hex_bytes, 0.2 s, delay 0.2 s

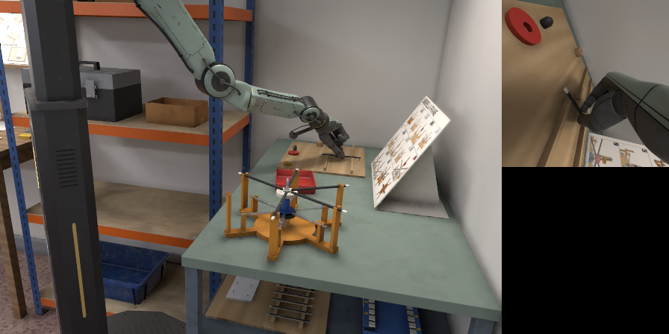R 349 436 1478, 58 81 -6, 28 -13 95, 0, tips 19 43 148, 22 69 150, 8 53 90, -14 49 79. Base. Camera 470, 1 32 95, 100 -3 0

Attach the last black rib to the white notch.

800800800800800800FFF800800800800800800800800800800800800800800800
